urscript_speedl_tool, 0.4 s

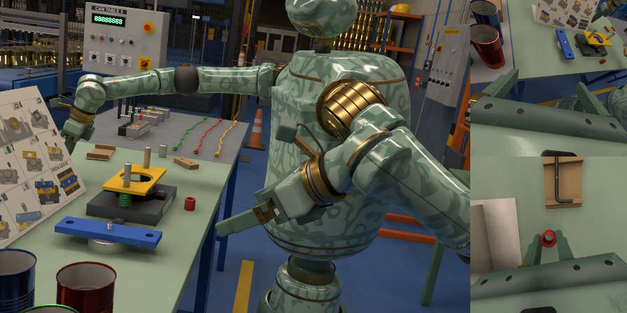R -431 410 1322, -31 95 -1, -4 0 100, 27. L 49 255 672, -67 59 45, 47 -14 87, 110. Base. Camera 470, 3 25 97, 99 -13 0

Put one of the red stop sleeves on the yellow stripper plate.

speedl(in_tool([-0.133, -0.031, -0.170, 0.11, 0.00, -0.36]), a=5) # right
rq_move(255) # right
speedl(in_tool([0.000, 0.000, 0.000, 0.00, 0.00, 0.00]), a=5) # left
rq_move(0) # left
set_base([0.000, 0.000, 0.000])
